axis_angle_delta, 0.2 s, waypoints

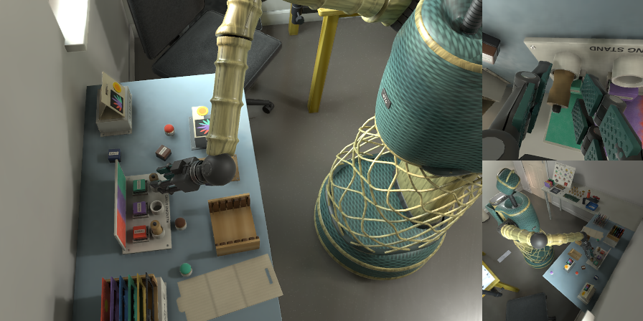R 872 90 66, 67 -35 -65, 47 88 1, 35. Camera 763 769 1240, -9 -51 -85, -98 18 -1

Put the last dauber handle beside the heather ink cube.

position: -2.2 0.5 2.2; rotation: 0.43 0.68 -0.59 3.4; gripper: 4.1
